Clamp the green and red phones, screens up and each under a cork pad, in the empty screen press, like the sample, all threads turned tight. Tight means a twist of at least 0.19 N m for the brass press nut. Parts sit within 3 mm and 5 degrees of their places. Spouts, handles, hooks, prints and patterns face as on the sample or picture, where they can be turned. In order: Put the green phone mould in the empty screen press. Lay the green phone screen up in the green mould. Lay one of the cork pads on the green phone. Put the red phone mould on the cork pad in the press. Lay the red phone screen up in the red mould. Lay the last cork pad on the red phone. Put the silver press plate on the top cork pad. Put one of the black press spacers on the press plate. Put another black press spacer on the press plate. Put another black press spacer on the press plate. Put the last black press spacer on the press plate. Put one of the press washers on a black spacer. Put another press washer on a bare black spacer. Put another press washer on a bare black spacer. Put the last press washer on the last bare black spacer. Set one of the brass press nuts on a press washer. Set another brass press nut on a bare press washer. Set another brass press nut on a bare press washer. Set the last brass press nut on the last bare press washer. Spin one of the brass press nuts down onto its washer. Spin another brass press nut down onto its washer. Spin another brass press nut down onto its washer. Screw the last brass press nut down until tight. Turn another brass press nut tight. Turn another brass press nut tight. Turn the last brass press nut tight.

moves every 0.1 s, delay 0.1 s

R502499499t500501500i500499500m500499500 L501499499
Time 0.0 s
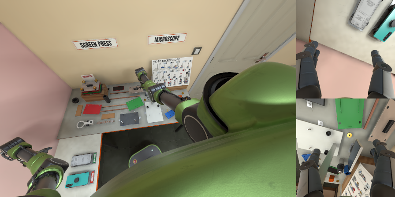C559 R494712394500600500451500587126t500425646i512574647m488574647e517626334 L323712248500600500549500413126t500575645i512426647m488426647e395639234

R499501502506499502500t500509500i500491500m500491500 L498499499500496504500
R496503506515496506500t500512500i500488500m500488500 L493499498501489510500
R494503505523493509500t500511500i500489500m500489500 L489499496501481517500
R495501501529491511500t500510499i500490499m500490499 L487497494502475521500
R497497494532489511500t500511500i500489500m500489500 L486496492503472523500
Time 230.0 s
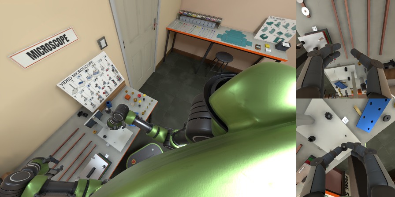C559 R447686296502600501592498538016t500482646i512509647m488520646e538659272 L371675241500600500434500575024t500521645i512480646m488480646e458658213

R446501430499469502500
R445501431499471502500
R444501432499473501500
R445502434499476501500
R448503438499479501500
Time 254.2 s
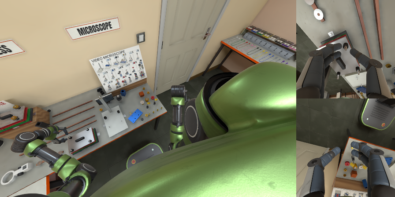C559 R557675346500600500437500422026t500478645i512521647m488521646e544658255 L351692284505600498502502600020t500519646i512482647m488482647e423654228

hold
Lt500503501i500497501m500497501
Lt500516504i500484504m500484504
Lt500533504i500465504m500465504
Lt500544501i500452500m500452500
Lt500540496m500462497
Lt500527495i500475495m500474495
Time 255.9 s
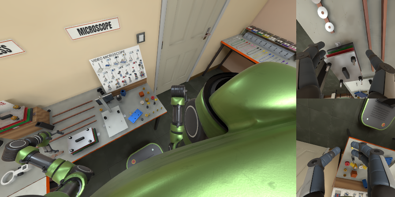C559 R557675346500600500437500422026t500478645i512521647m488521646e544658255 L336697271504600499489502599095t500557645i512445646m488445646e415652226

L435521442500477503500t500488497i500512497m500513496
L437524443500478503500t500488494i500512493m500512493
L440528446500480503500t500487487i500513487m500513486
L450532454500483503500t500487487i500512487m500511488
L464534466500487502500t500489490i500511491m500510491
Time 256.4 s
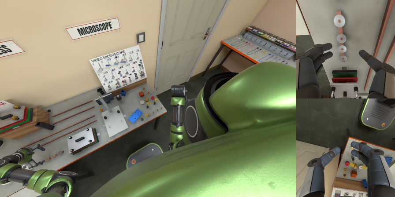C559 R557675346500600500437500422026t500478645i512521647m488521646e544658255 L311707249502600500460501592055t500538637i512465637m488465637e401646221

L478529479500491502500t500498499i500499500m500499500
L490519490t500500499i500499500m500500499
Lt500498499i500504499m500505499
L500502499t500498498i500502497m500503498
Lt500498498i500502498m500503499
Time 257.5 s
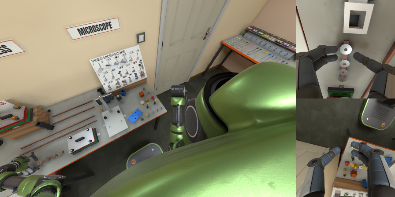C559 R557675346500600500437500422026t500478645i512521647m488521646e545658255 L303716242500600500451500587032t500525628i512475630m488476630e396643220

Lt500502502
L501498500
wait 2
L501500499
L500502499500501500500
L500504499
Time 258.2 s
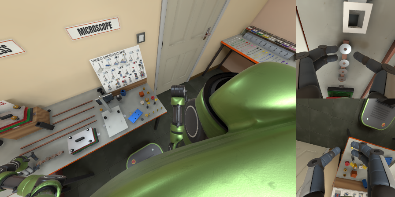C559 R557675346500600500437500422026t500478645i512521647m488521646e544658255 L303716242500600500452500587034t500526630i512475631m488475630e396643220

L500505499
L501506499
L501506499
L501506500
L502506500
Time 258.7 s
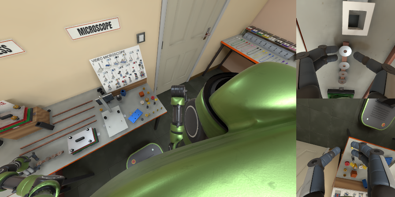C559 R557675346500600500437500422026t500478645i512521647m488521646e545658255 L302719242500600500452500588034t500526630i512475631m488475630e394642220

L501505500
hold
hold
hold
hold
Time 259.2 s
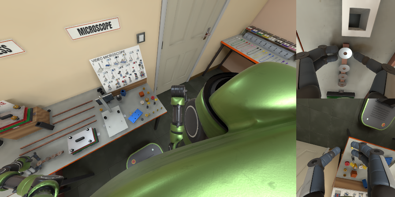C559 R557675346500600500437500422026t500478645i512521647m488521646e545658255 L302721242500600500452500588034t500526630i512475631m488475630e394641220

Lt500495500i500505500m500505501
hold
Lt500495500i500505500m500505500
Lt500495500i500505500m500505500
Lt500495500i500505500m500505500
Lt500499500i500505500m500501500
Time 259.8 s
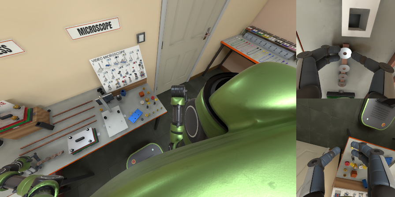C559 R557675346500600500437500422026t500478645i512521647m488521646e545658255 L302721242500600500452500588022t500520630i512481631m488481631e394641220

Lt500498499i500501499m500501499
Lt500496497i500502498m500502498
hold
Lt500496498m500503499
L502498500i500502499
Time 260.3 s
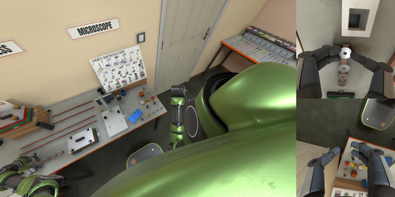C559 R557675346500600500437500422026t500478645i512521647m488521646e544658255 L302720242500600500452500588018t500518628i512483630m488482630e394641220

hold
L501498500
Lt500498499
L501498499
L501497499
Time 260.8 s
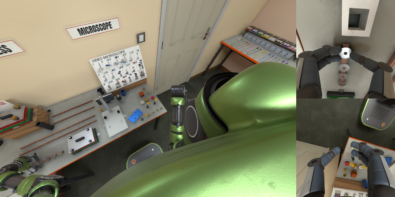C559 R557675346500600500437500422026t500478645i512521647m488521646e545658255 L302720242500600500452500588017t500517628i512483630m488483630e394641220

hold
L501496500
L501494500
L501491500
L501491500
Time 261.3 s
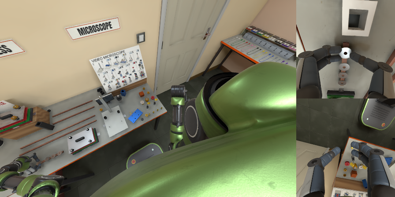C559 R557675346500600500437500422026t500478645i512521647m488521646e545658255 L302719242500600500452500588017t500517628i512483630m488483630e394642220

hold
L502496499
hold
hold
hold
L505485501
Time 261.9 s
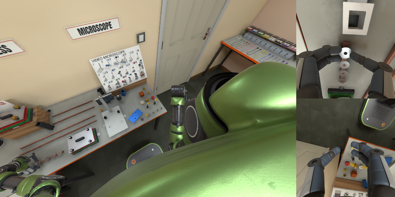C559 R557675346500600500437500422026t500478645i512521647m488521646e545658255 L303717242500600500452500588017t500517628i512483630m488483630e395642220

L511472503500501500500
L526460508500503500500
L541455513500504500500
L556459517500505500500
L566465520500505500500
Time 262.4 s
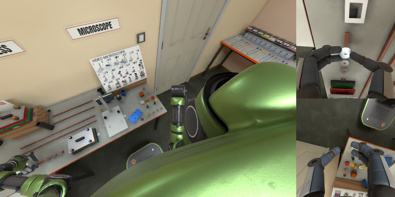C559 R557675346500600500437500422026t500478645i512521647m488521646e545658255 L308708244500600500454500589017t500517628i512483630m488483630e403647220

L573474522500506500500
L576480523500506499500
L577485524500507499500
L577488524500507499500
L575490523500506499500
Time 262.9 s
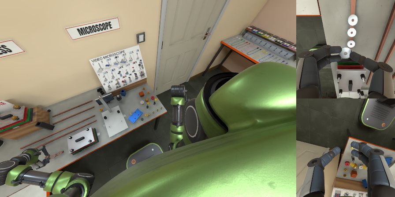C559 R557675346500600500437500422026t500478645i512521647m488521646e544658255 L338697254499600500462500593017t500517628i512483630m488483630e430657219

L570493521500505499500
L558499517t500497499i500501500m500502499
L544504513
L527506507
L514504503501501500500
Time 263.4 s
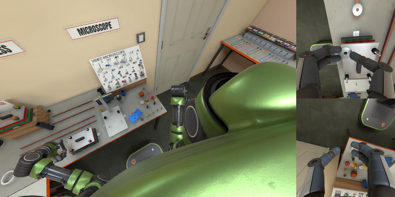C559 R557676347500600500437500422026t500478645i512521647m488521646e544658256 L361696261500600499467500594017t500517628i512483630m488483630e446659216

hold
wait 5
L500500499
hold
hold
hold
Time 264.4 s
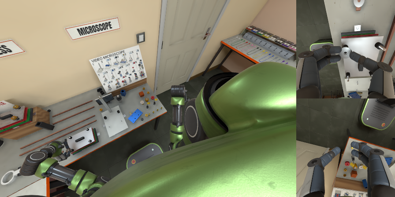C559 R557675347500600500437500422026t500478645i512521647m488521646e544658256 L363697262500600500468500595017t500517629i512483630m488483630e448659215

hold
L502500500
L504502501499500500500
L504504501
L503505500
L502506500
L501507499
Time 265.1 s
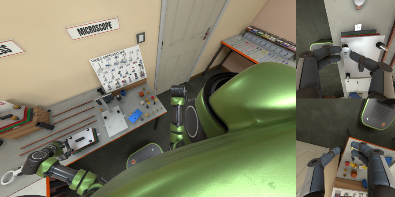C559 R557675347500600500437500422026t500478645i512521647m488521646e544658256 L364698262500600499468501595017t500517629i512483630m488483630e448659215

L501507499
L501507499
L501507499
L500508499
L500508499
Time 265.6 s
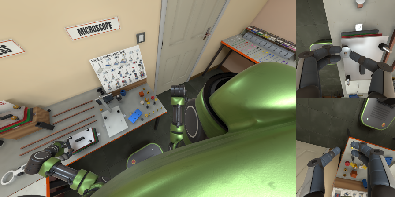C559 R557675347500600500437500422026t500478645i512521647m488521646e544658256 L364701262500600499468501595017t500517629i512483630m488483630e449659215

L500507499
hold
hold
L501501499
hold
hold
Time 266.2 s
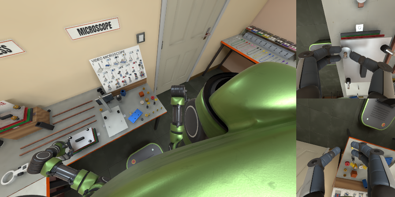C559 R557676347500600500437500422026t500478645i512521647m488521646e544658256 L364703262500600499468500595017t500517628i512483630m488483630e449659215

Lt500499499i500501500m500501499
L501500499t500500501i500501500m500501500
Lt500502500i500498500m500498500
L501499499t500503500i500497500m500497500
L501495499t500505500i500495500m500495500
L500490500i500495500
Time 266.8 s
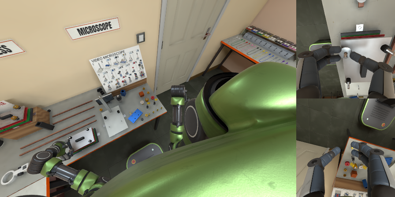C559 R557676347500600500437500422026t500478645i512521647m488521646e544658255 L364703262500600499468501595020t500518628i512482630m488481630e449659215

L500484500t500503500m500497500
L500480500t500502500
L500483499t500502500
Lt500502501
hold
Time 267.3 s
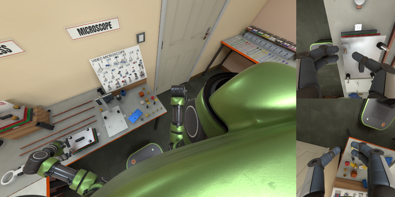C559 R557675347500600500437500422026t500478645i512521647m488521646e544658256 L364697262500600499468501595029t500524629i512477630m488477630e448659215

hold
hold
L489498496500499500500t500502500i500498500m500498500
L476497493500498500500
L459503488501497500500
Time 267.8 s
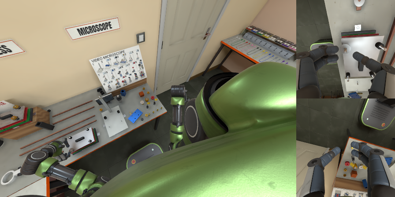C559 R557676347500600500437500422026t500478645i512521647m488521646e544658256 L361696261500600499467501594033t500526629i512476630m488476630e446659216

L446512485501495500500
L437519482500494500500
L433523481500493500500
L431525480500492500500
L431525480500492501500
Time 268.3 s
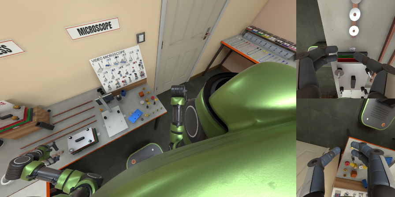C559 R557675347500600500437500422026t500478645i512521647m488521646e544658255 L341702256501600500461500592034t500526629i512475630m488475630e433657219

L434526481500493501500
L440526483500494501500
L453526486500495501500
L467524490
L481517494
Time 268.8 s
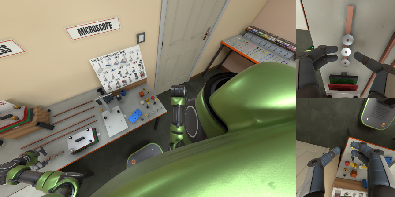C559 R557675346500600500437500422026t500478645i512521647m488521646e545658255 L317713250501600500453500588034t500526629i512475630m488475630e412651221

hold
hold
hold
hold
hold
hold
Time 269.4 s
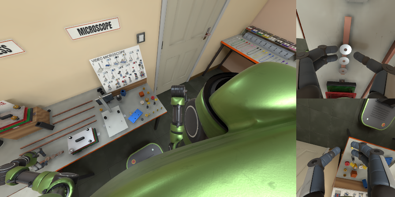C559 R557675346500600500437500422026t500478645i512521647m488521646e544658255 L313716249500600500452500588034t500526629i512475630m488475630e407649221

hold
hold
L501498500
hold
hold
L501499500
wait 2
L501500500
L501501499
L501503499500499500500
L501505499
L501506500
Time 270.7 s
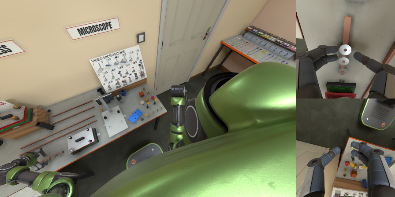C559 R557675346500600500437500422026t500478645i512521647m488521646e544658255 L313717249500600500452500588034t500526629i512475630m488475630e407649221

L501506500
L501506500
L501507500
L501506500
hold
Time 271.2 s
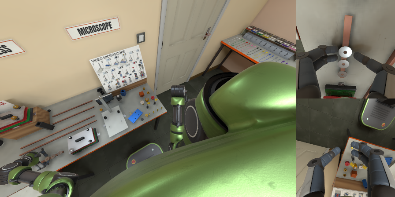C559 R557675346500600500437500422026t500478645i512521647m488521646e544658255 L314720249500600500451500587034t500526629i512475630m488475630e406649221

hold
hold
L501499499
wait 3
Lt500496500i500504500m500504500
Lt500495500i500505500m500505500
Lt500495500
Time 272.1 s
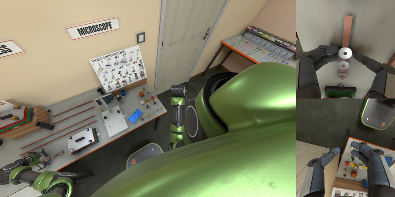C559 R557675346500600500437500422026t500478645i512521647m488521646e544658255 L313721249500600500451500587031t500525629i512477630m488477630e406649221

Lt500495500i500505500m500505500
Lt500495500i500505500m500505500
Lt500495500i500505500
Lt500499500i500501500m500500499
Lt500497498i500502499m500501499
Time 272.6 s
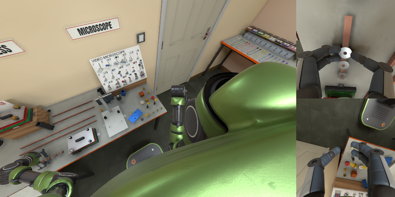C559 R557675346500600500437500422026t500478645i512521647m488521646e544658255 L313720249500600500451500587020t500519630i512481631m488482631e406649221

Li500502498
Lt500496497i500504498m500503499
L501499500
Lt500497499
L501499500i500502500
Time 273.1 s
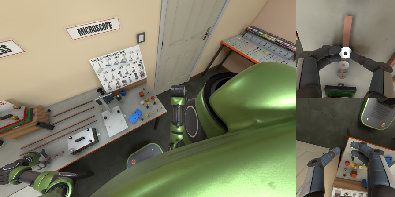C559 R557675346500600500437500422026t500478645i512521647m488521646e544658255 L313720249500600500451500587017t500517628i512482630m488483630e406649221

L501498500m500501500
hold
L501498499t500498499m500502500
L501497499
L501496499
